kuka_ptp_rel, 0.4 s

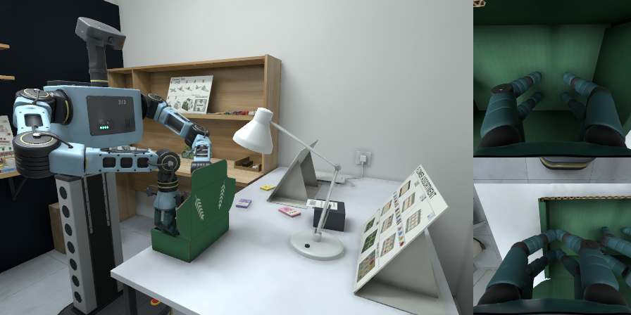R joints 64 29 -82 87 68 -84 -33, 482 -102 823, 0 -1 -100, -2 100 -1, 0, tips 19 0 129, 19 11 133, -19 10 133, -19 0 129. L joints 61 12 -85 65 64 -77 -35, 498 41 763, 0 -1 -100, -1 100 -1, 29, tips 18 22 131, 19 -23 131, -19 -23 131, -19 22 131. Torso joints 703. Base. Camera 1018 -640 1212, -48 85 -21, 87 49 1

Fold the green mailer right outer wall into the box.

R: PTP_REL {A1 1.31, A2 0.40, A3 1.12, A4 1.79, A5 1.00, A6 -2.30, A7 0.79}
R: GRIP(0.1)
R: SET_thumb({thumb_x 0.0, thumb_y 11.6, thumb_z -8.3})
R: SET_index({index_x 0.0, index_y -16.4, index_z -14.7})
R: SET_middle({middle_x 0.0, middle_y -16.7, middle_z -15.1})
R: SET_ring({ring_x 0.0, ring_y 15.7, ring_z -14.3})
L: PTP_REL {A1 -0.04, A2 0.21, A3 0.02, A4 0.25, A5 -0.01, A6 0.04, A7 0.03}
L: GRIP(34.4)
L: SET_ring({ring_x 0.0, ring_y 1.5, ring_z -0.2})
